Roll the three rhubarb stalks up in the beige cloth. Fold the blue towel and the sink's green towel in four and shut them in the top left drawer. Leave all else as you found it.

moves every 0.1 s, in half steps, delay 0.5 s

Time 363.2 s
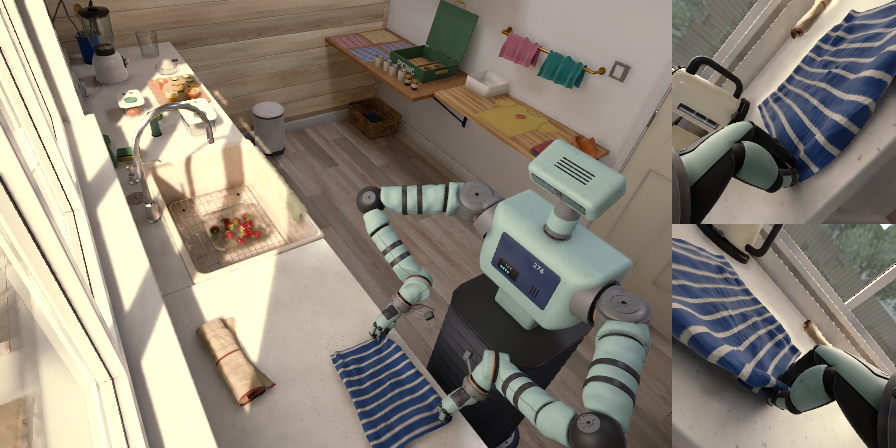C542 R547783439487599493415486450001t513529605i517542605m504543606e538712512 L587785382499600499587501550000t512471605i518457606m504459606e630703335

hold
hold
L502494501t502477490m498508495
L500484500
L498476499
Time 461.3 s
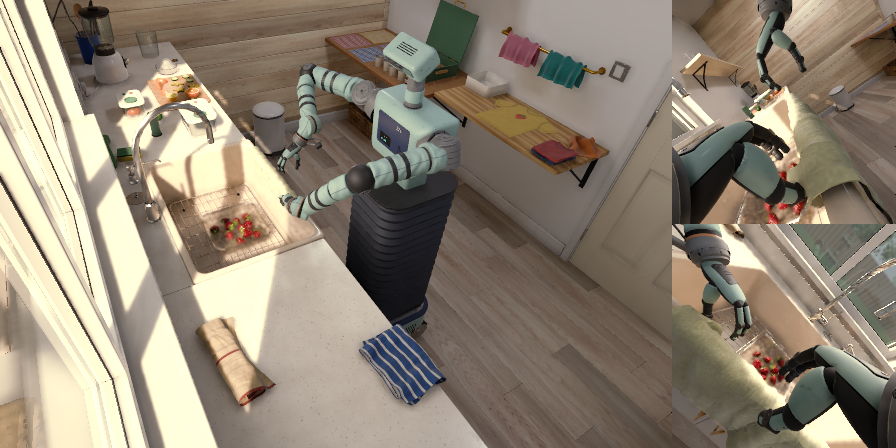C542 R467768628500600500413500450050t513508604i518570605m504571605e484701711 L469789590495593537561532428044t513489605i518433605m503433605e530705535

L506498494t500490498i500508499m500505499e507508488
L507498495t500497500i500503500m500504500e502508492
L507500495t500497500i500504500m500504500e502504497
L506498494t500500501i500502501m500503501e502502497
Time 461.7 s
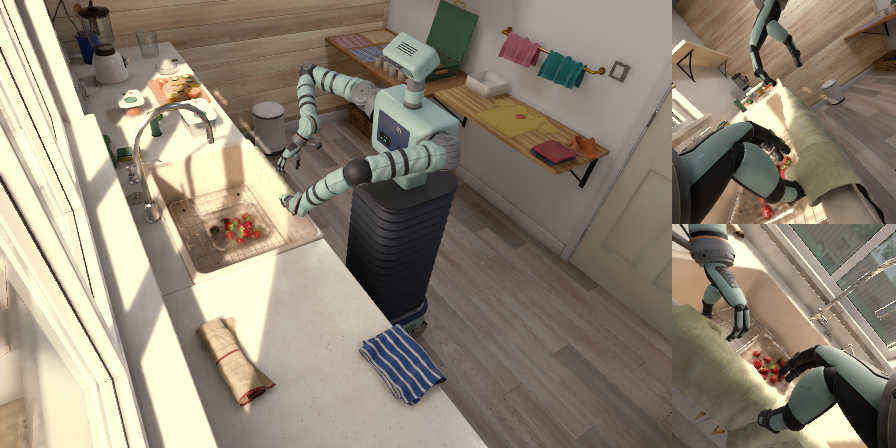C542 R467768628500600500413500450050t513508604i518570605m504571605e484702711 L470790590499594533562526426033t513483604i518437605m503435605e530704536

L506498494t500498501i500503501m500504501e502502497
L507498495t500497500i500504500m500505500e502502497
L507498495t500496500i500506500m500505500e502502497
L507498495t500496500i500506500m500506500
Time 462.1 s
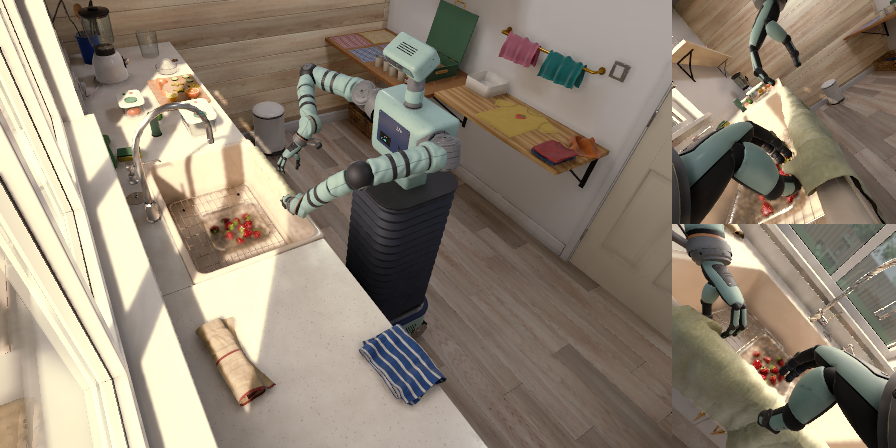C542 R467768627500600500413500450050t513508604i518570605m504571605e484701711 L470790589499594533562526426022t513477604i518443605m503441605e531705534

L506500497t500496500i500505500m500505500
L506498497t500496500i500506500m500506500
L507498495t500496500i500506500m500506500
L506498494t500496500i500506500m500506500
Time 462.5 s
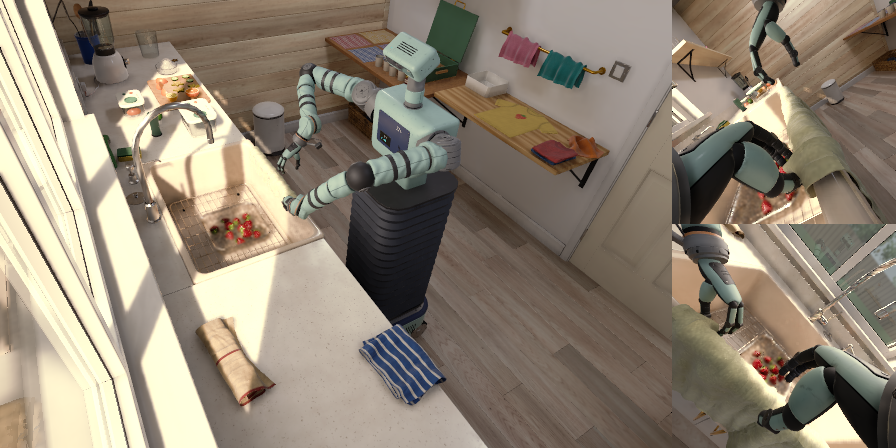C542 R467768627500600500413500450050t513508604i518570605m504571605e484701711 L471790588499594533562526426017t513475604i518446605m503445605e531705532

L505498496t500496500i500507499m500506500
Lt499496500i500507498m500506499
Lt499495500m500506499
Lt500494500
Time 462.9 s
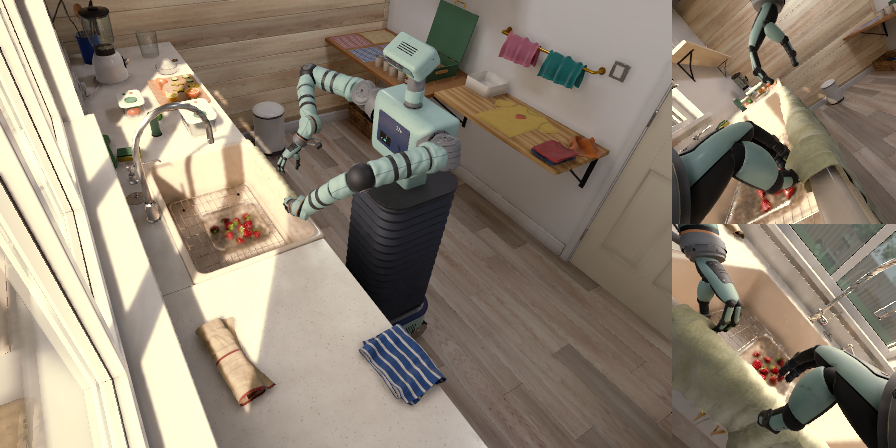C542 R467768627500600500413500450050t513508604i518570605m504571605e484701711 L472791587499594533562526426006t513471604i518452606m503451606e532705531

Lt500493499m500503500
Lt501491499
Lt501486495i499507497m501503498
Lt503477490i498514494m501507496
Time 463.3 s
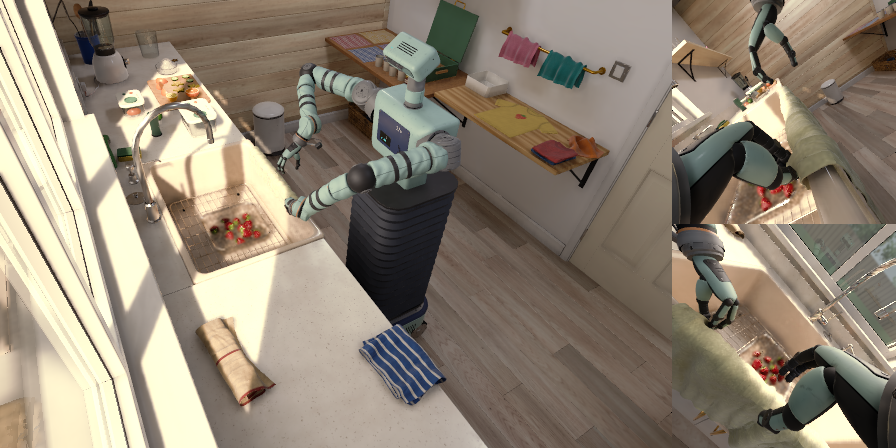C542 R467768627500600500413500450050t513508604i518570605m504571605e484701711 L472791586499594533562526426000t513469605i518458606m503459605e532705531

Lt504468484i496521489m501510494
Lt504469485
Li498522489
L503496499
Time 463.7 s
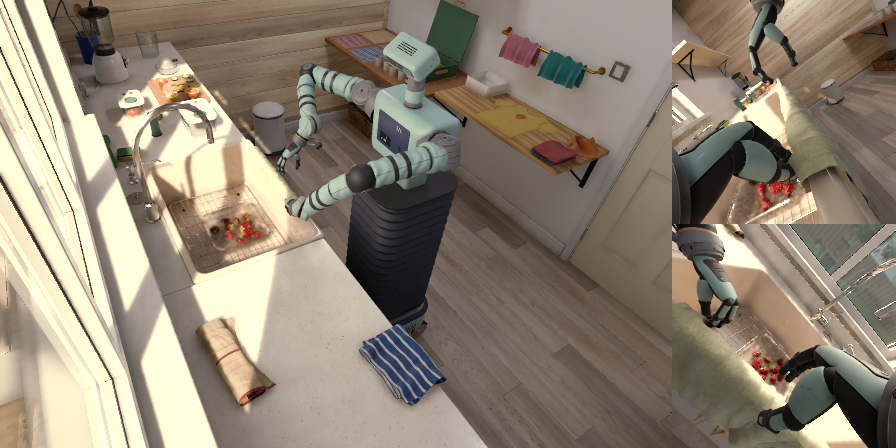C542 R467768627500600500413500450050t513508604i518570605m504571605e484701711 L472791586499594533562526426000t512467606i519457606m503461606e532705531

L503490499
L502484497499498502500
L500480496499496502500
L499478497499496502500
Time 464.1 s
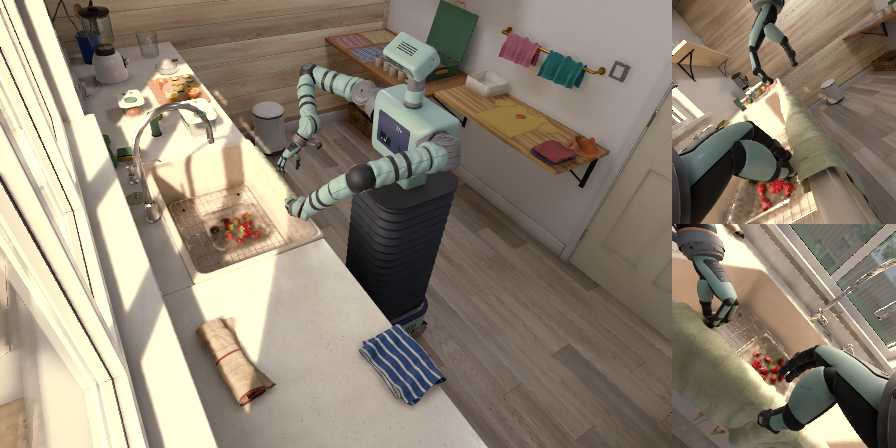C542 R467768627500600500413500450050t513508604i518570605m504571605e484701711 L472791586499594533562526426000t512463605i519457606m504465604e532705531

L499476497
L500476496499498502500
L502478497499496502500
L499482497
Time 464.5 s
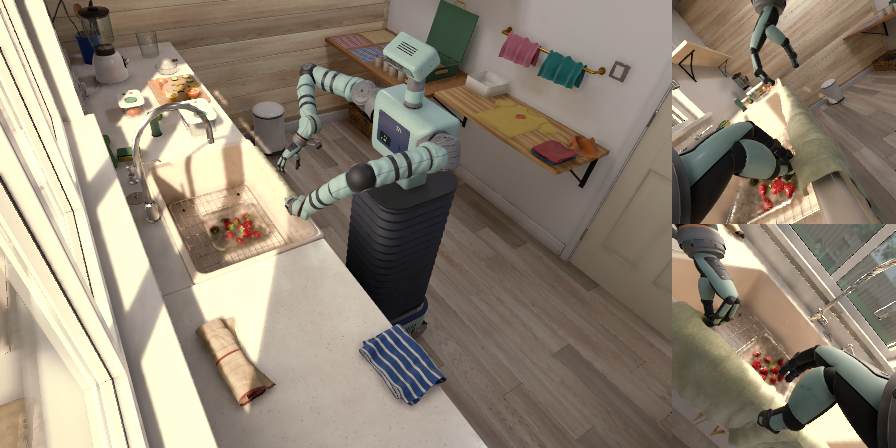C542 R467768627500600500413500450050t513508604i518570605m504571605e484701711 L472789586498595532563526426000t512462605i519456606m504465604e532703530

L501488498499500502500
hold
hold
hold
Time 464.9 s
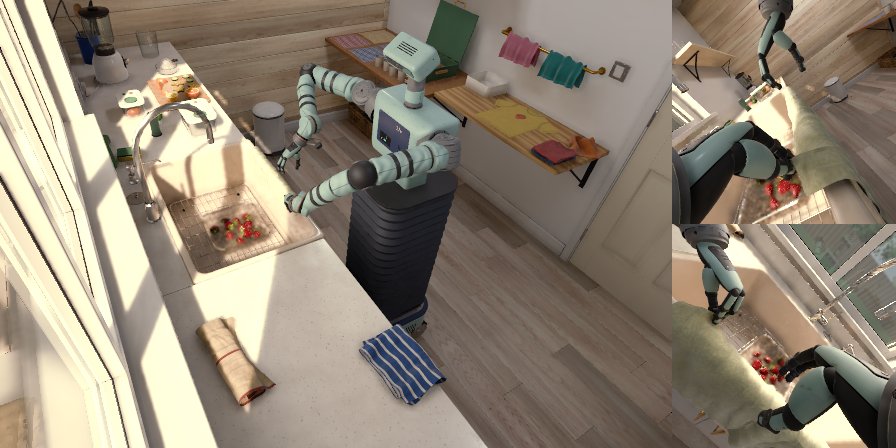C542 R467768627500600500413500450050t513508604i518570605m504571605e484701711 L471785585497595531564526428000t512461605i519456606m504465604e533699528

hold
hold
hold
R510496499504500498500 L499488495499498502500
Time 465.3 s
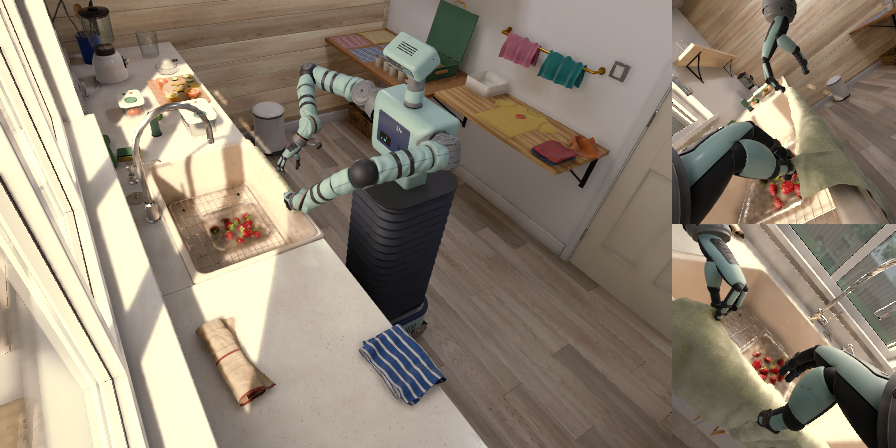C542 R467768627500600500413500450050t513508604i518570605m504571605e484701711 L471783585496595531564526428000t512461605i519456606m504465604e533698528

R516496496508500493500 L492478491
R520498493511500493500 L487472490500498504500
R523498492512500491500 L484470488499498506500
R523496492512500491500 L485468486499498506500
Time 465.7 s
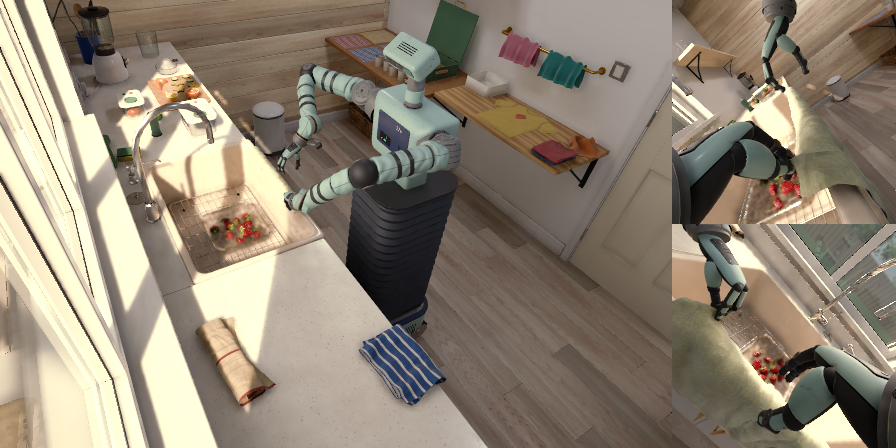C542 R467768627500600500413500450050t513508604i518570605m504571605e484701711 L471783585496595531564526428000t512461605i519456606m504465604e533698528

R523496492512498491500 L486466487499496506500
R521498491510498494500 L486464487
R519496490509498496500t500498500i500502500m500502500 L490464490500498504500
R518496489508500498500t500497500i500503500 L492466493499498506500
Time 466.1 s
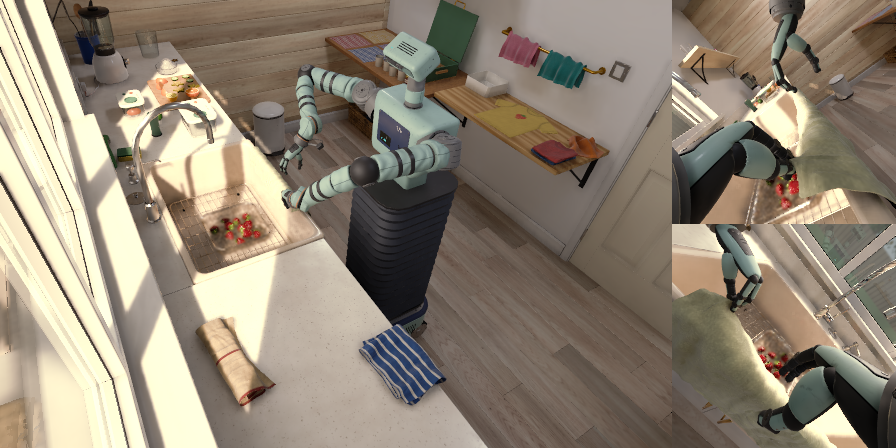C542 R471768627505600508413509451050t513508604i518570605m504571605e481702707 L468778583492595530565527429000t512461605i519456606m504465604e533695527

R517498487506500501500m500502500 L492466493499498506500
R515498486506498501500 L495466493500498504500
R515498486506498501500 L495464493500496504500
R515498486506500501500 L495462493500496504500
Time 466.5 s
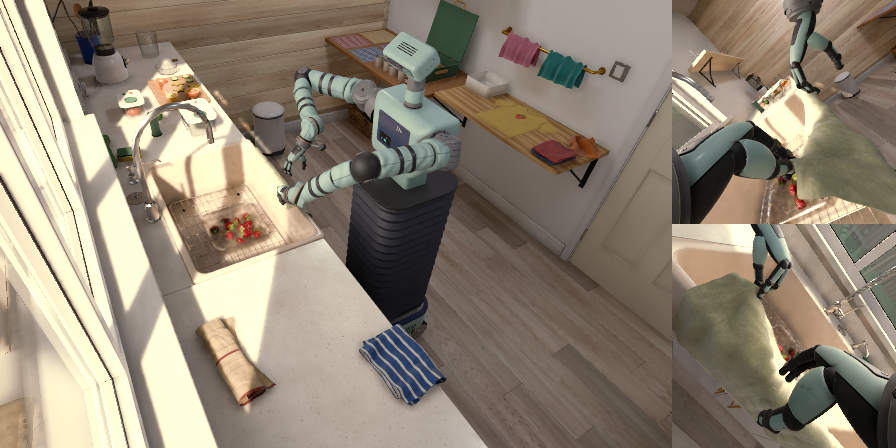C542 R475768625510598516415517450050t513508604i518571605m504571605e478704702 L464771580488595529565529430000t512461604i519456606m504465604e534690526

R514498485507498504500 L497462494500498504500
R514500485507498504500 L497460494501498505500
R515498483505500503500 L497460494501498505500
R516498484506500501500 L497462494500498504500
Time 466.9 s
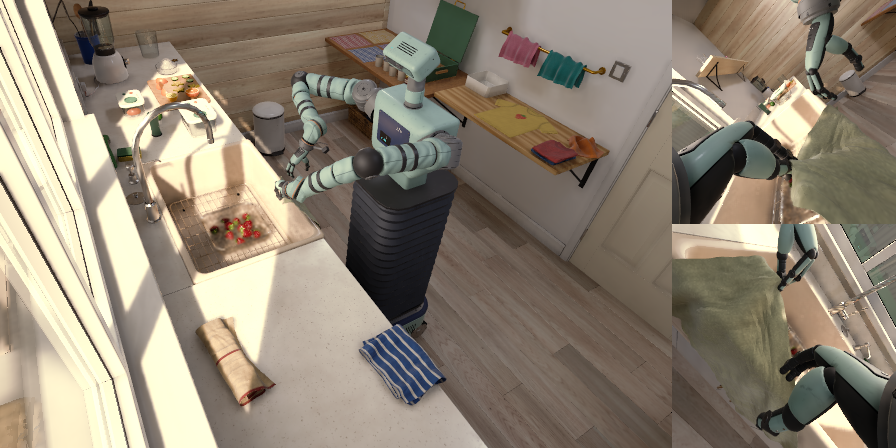C542 R478768623510597521415519451055t513506604i518573605m503573605e475706696 L462764579484595528565531431000t512461604i519456606m504465604e535686525

R514500485506498501500 L497464494500498504500
R513500486505498503500 L499466495500498504500
R512498488505500503500 L499466497500498504500
R512498488503500502500 L499468497500498504500
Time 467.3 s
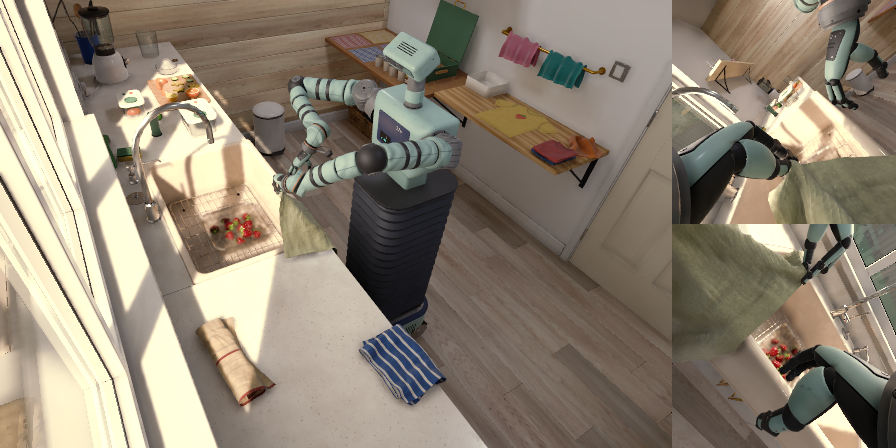C542 R480769619507596525415519451055t513505604i518573605m503573605e472708689 L460756578480594528565534432000t512461604i519456606m504465604e537681523

R512498488503498502500 L499470495500498504500
R510498490504498500500 L500474496501498503500
R509498492504500500500 L499478497501498503500
R507498495502500501500
